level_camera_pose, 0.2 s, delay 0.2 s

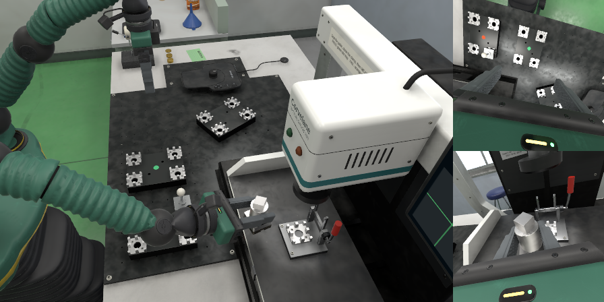R 90 676 480, 84 35 41, 44 1 -90, 41. L -215 545 835, 0 100 0, -21 0 98, 110. Base. Camera 1775, 0 71 71, 100 -1 0
R522669370584535541544501410041 L446636459500600500479500598110 B500500500

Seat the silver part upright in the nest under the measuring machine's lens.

R545671369591534523524501403001
